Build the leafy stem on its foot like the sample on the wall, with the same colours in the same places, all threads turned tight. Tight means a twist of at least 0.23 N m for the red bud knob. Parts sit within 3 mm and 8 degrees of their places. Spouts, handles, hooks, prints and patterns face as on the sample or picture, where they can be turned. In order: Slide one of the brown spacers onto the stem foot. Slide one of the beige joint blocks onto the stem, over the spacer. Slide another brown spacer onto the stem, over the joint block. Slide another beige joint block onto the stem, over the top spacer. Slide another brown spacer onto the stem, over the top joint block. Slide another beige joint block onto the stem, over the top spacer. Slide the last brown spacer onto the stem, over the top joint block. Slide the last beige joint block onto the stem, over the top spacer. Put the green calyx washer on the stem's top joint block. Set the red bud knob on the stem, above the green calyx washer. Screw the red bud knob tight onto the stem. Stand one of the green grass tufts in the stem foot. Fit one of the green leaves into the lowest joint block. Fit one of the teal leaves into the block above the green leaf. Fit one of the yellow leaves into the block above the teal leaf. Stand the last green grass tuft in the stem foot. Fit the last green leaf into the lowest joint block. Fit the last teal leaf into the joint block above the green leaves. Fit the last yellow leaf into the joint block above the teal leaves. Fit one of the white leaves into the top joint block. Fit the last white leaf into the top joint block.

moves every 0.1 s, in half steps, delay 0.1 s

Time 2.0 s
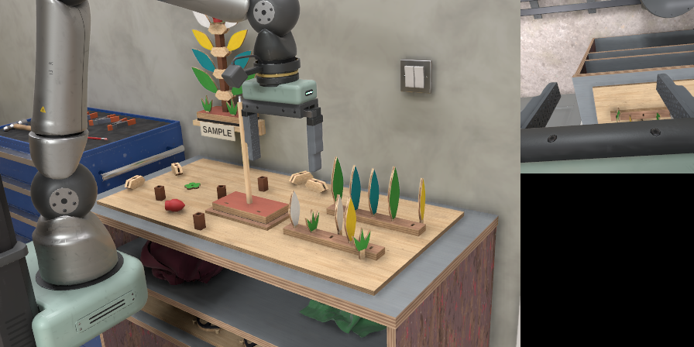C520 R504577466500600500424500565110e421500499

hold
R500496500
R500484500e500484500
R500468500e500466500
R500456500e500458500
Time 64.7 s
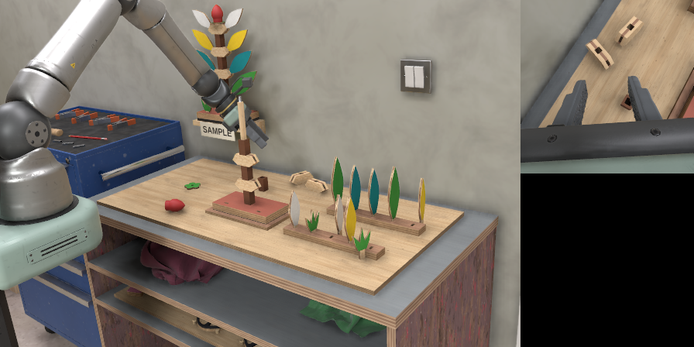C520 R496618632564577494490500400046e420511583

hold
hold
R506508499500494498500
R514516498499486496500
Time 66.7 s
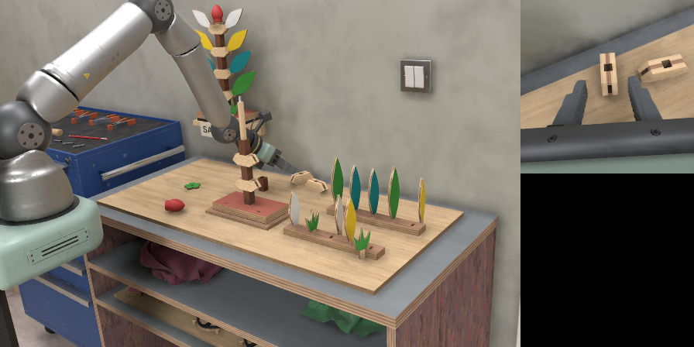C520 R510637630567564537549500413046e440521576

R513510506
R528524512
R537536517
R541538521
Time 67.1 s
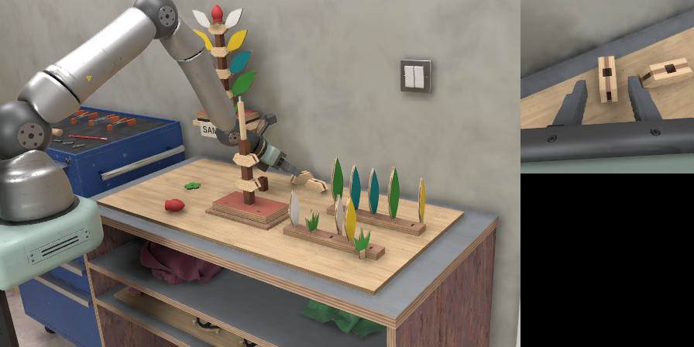C520 R514640632567564537549500413046e441524576

R535532519
R524522513
R509510507
hold
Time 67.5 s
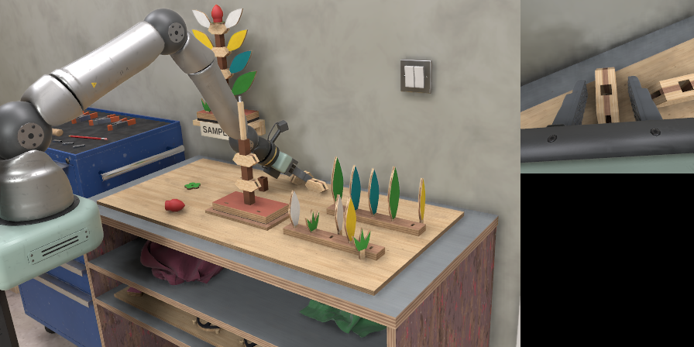C520 R521646636567564537549500413046e445533579

R500498502
hold
hold
hold
R500500500500500500460
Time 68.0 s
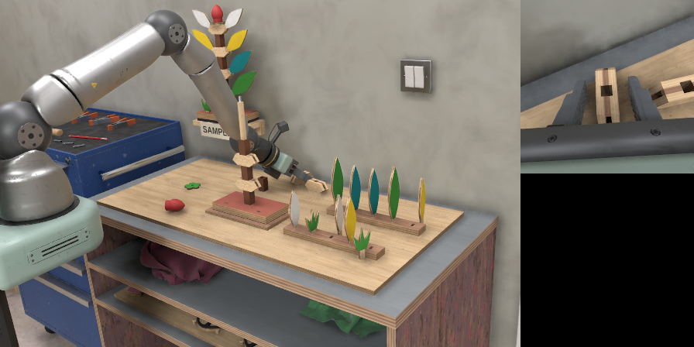C520 R521646636567564537549500413046e445534579

R500500500500500500460
R500500500500500500472
hold
R500490500
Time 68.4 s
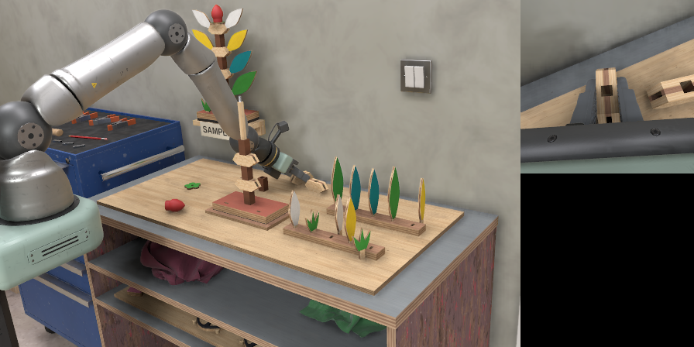C520 R521646636567564537549500413021e445534579

R498470500
R493446493500506500500
R481426482500514500500
R470418474500524500500
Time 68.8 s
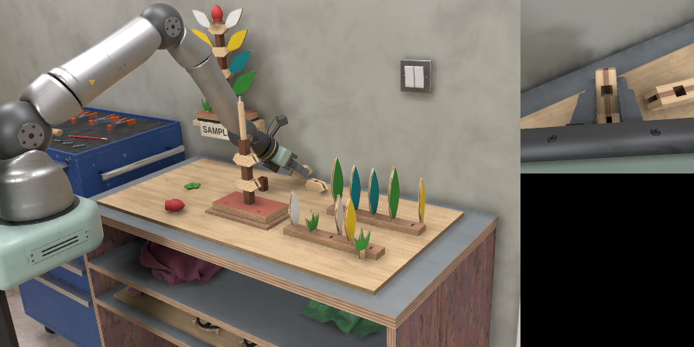C520 R520640635567564536547500412021e442528579

R461420465498532500500e396436539
R454426462498536500500e383446543
R452426460500536500500e382454537
R454426458500536500500e396458520
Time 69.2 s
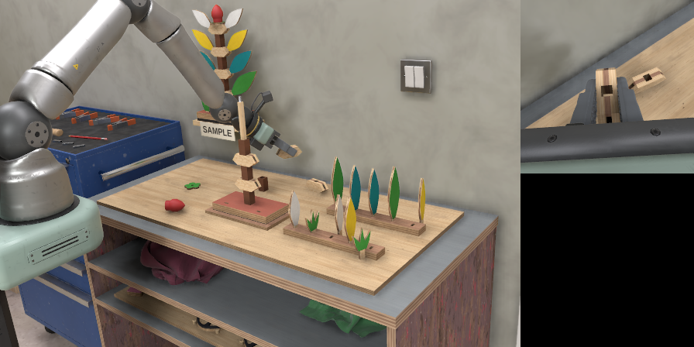C520 R513624630573564524531500405021e422514584

R454426460500538498500e425454494
R452428458498538498500
R450430457498536502500
R450430458498536502500
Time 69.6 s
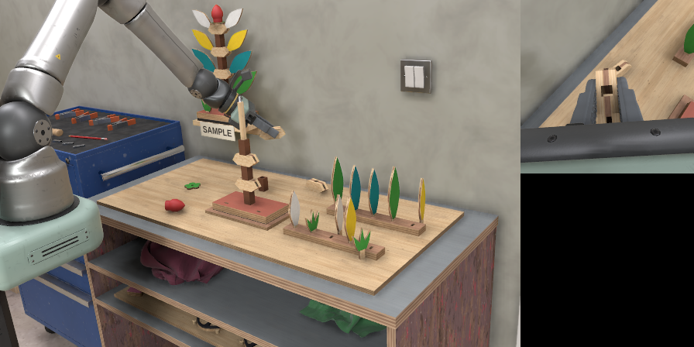C520 R503608621577564504504501400021e406503583

R450430458498538500500
R448428459498536500500
R448428459500536500500
R450428458500538500500
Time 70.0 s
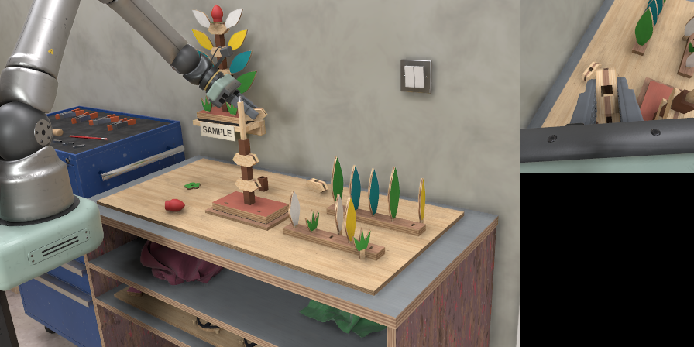C520 R491590611574564480474500403021e400493573

R448428461498538500500
R448426461498536500500
R450430462498534500500
R457442470500530500500
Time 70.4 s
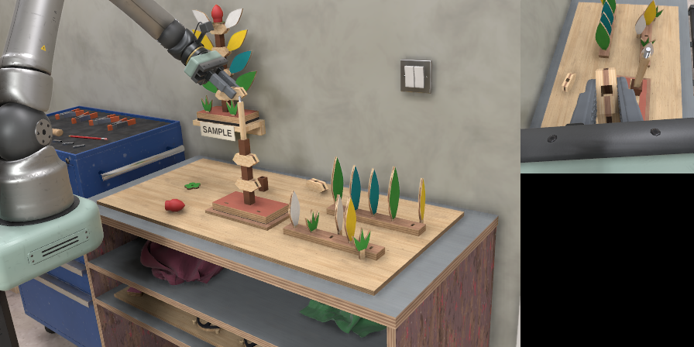C520 R479574602566564461449500414021e395486565

R471458478500522500500
R484474486498514500500
R493490495
R498498498
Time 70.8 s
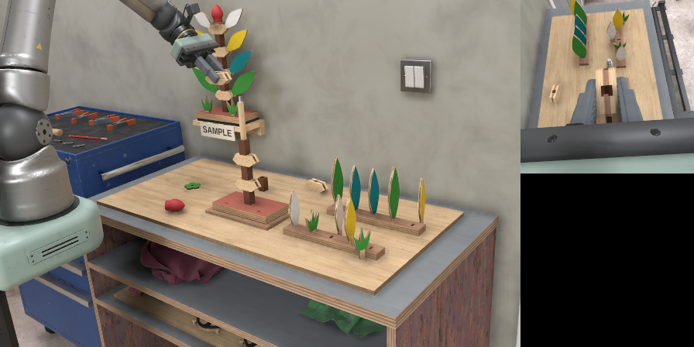C520 R473565597559564451436500423021e393484560

hold
hold
hold
R513500490
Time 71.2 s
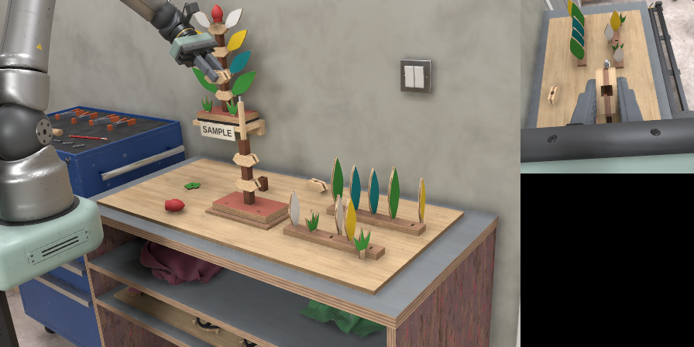C520 R472564596558564450435500424021e393484560

R529502478
R547504461
R554508454
R545520461502498500500
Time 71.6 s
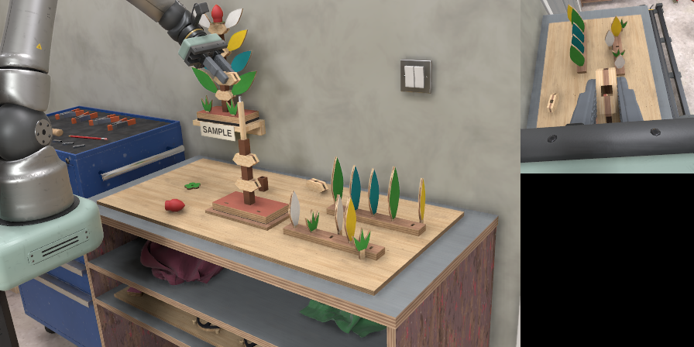C520 R478565592558564450435500424021e394484559

R529534476
R512538488
R504536497
R500538500
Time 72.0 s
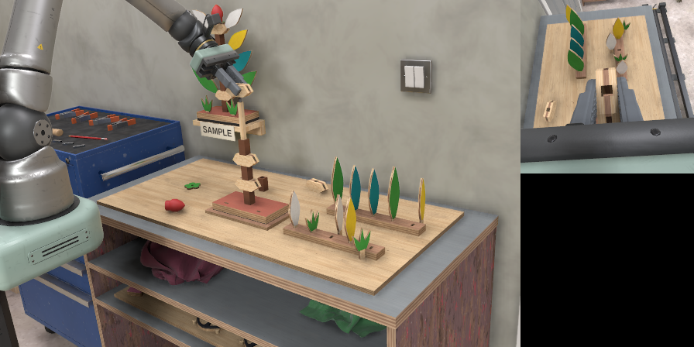C520 R485572585559564451436500423021e398484560

R500544500
R500560500
R500574502
R500576502
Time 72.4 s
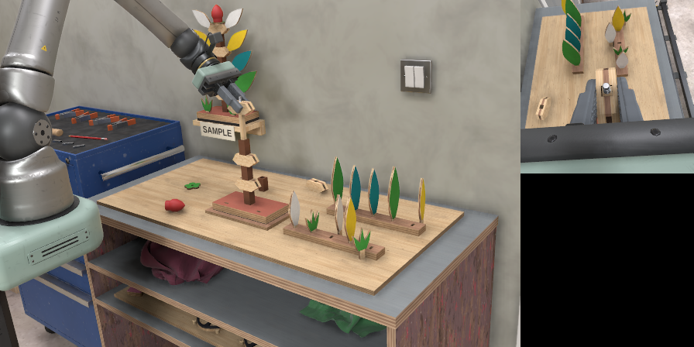C520 R485584585559564451436500423021e400488565

R500566500
R500548500
R500532500
R500516500
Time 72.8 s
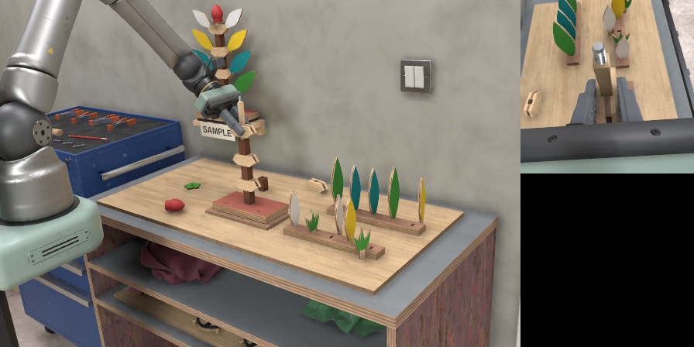C520 R485597585559564451436500423021e403494573

hold
hold
R500500500500500500523
hold
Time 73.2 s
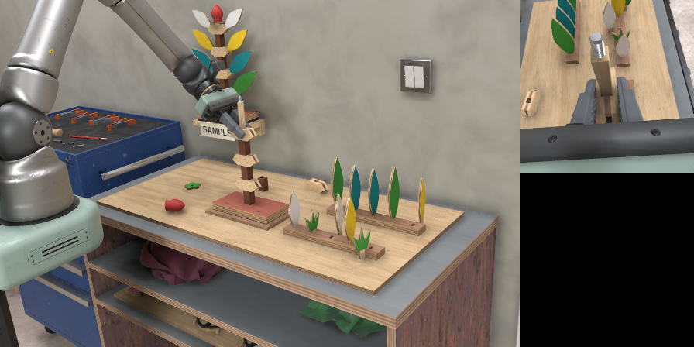C520 R485598585559564451436500423022e403494574

hold
hold
R493494505
R484482514
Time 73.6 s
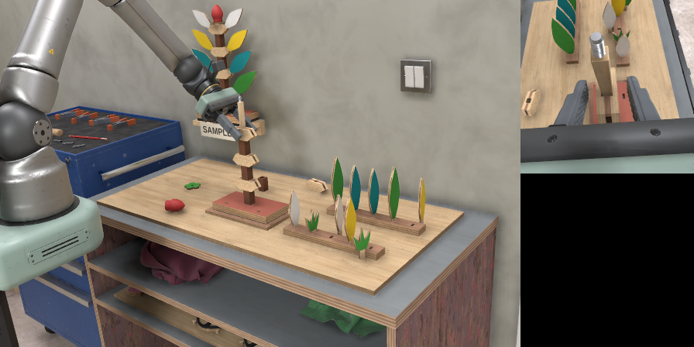C520 R485598585559564451436500423044e403494574

R468474531503500504500
R454470549505500507500
R452484563510500513500
R463510568517500520500
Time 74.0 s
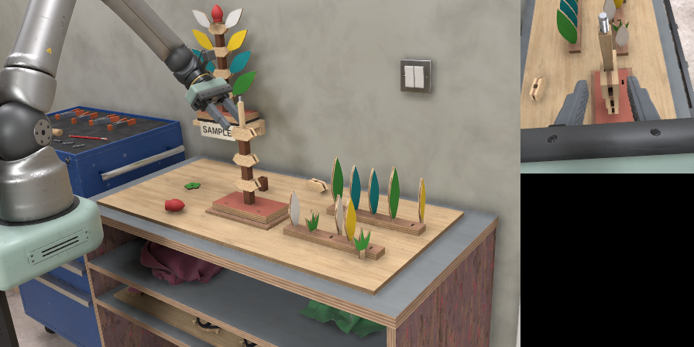C520 R478593592557567452436500423044e400492572

R481532563522500525500
R496544557522500527500
R509552551522500527500
R520560546522500527500
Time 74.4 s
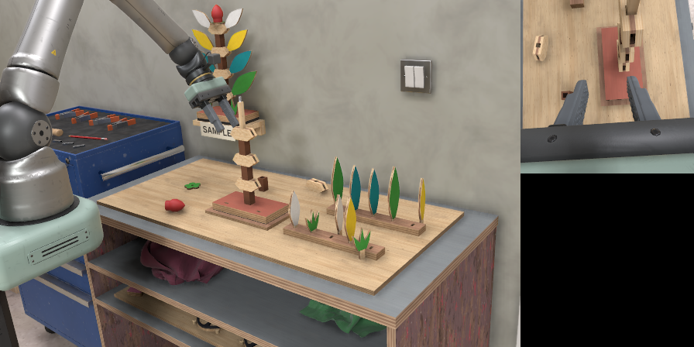C520 R473598606544582463436500423044e404493572

R528564541524500525500
R532566538524500525500
R535568536522500527500
R541570533522500527500
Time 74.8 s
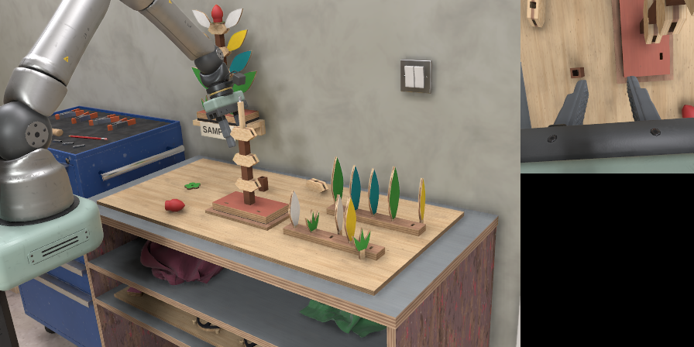C520 R478612615526594478436500423044e418501574

R543570530524500525500
R540566529521500523500
R536556523519500520500
R527540517514500514500
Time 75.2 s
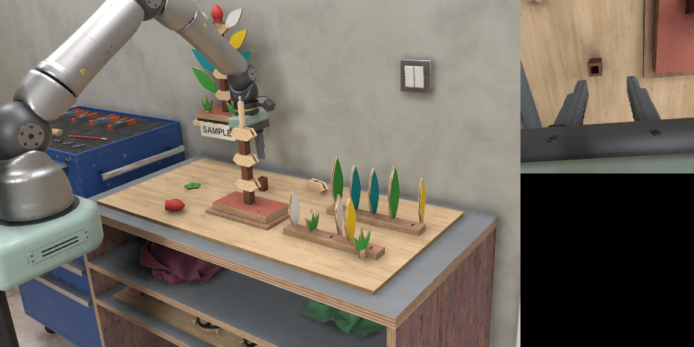C520 R488628623505600495436499424044e436513572

R513522508507500509500
R505510503
R500502502502500500500
R500500500
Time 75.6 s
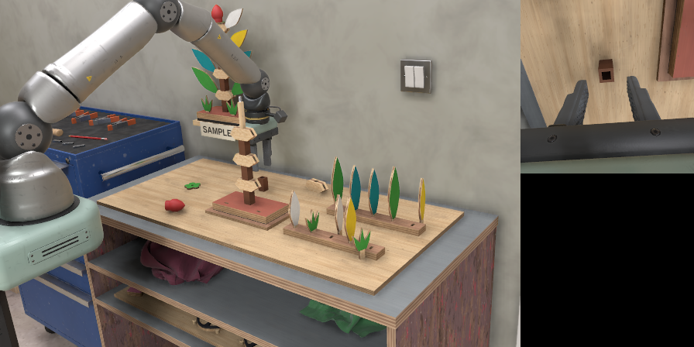C520 R491633625499600500436499423044e443520571

hold
R500510500
R500526500
R502544502e504526518
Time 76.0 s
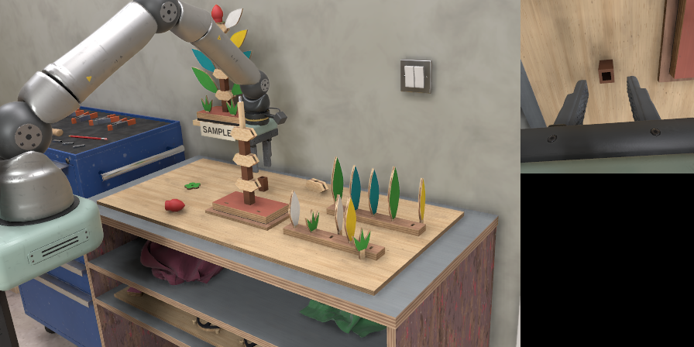C520 R491634625500600500435500424044e443520571

R502558502
R500556502
R500544498
R500526500
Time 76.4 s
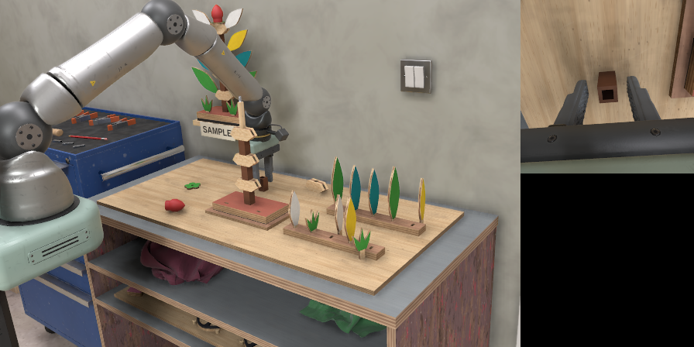C520 R491645625500600500436500424044e445527574

R500512500
hold
hold
R500498500500500500460
R500498500500500500460
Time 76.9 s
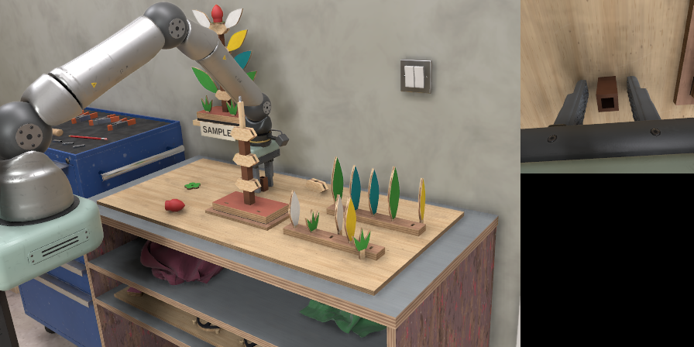C520 R491648625500600500436500424044e446530575

R500500500500500500460
hold
hold
R500500500500500500466
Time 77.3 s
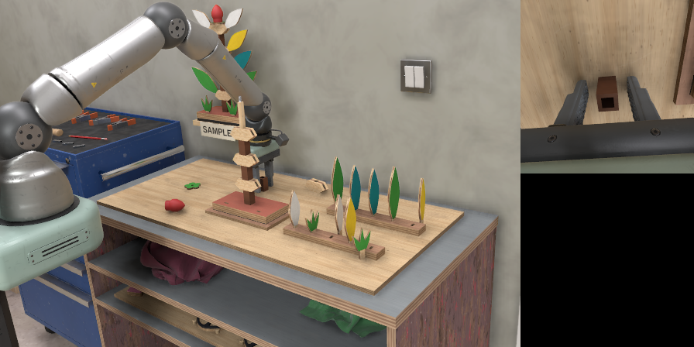C520 R491648625500600500436500424044e446530575

hold
hold
R500496500
R500478500
R500454498500502500500
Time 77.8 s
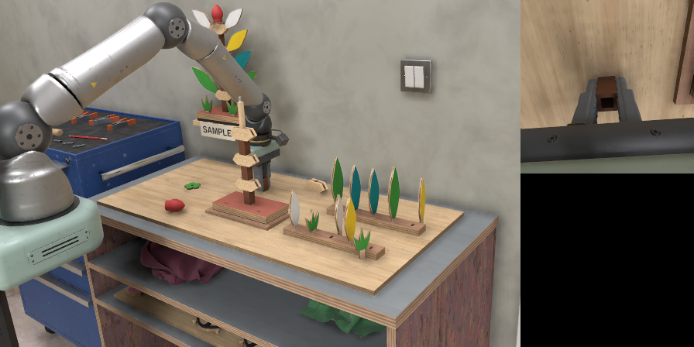C520 R491648625500600500436500424019e446529575

R499428490500512500500
R495412480500522500500
R494412475498530500500
R494418471498534500500
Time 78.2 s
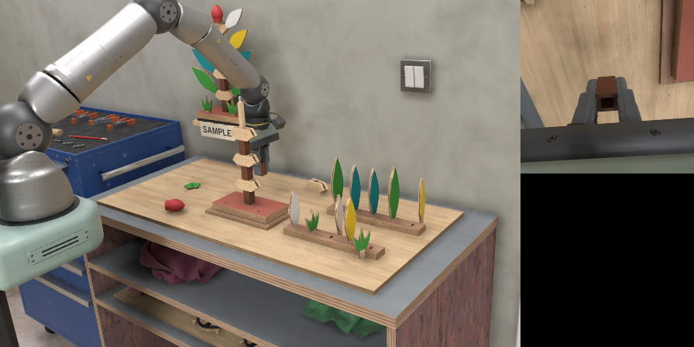C520 R491633623500600501429501430019e442519571

R492422471500536502500
R494422471500538502500
R496424470498538500500
R494424471498536500500
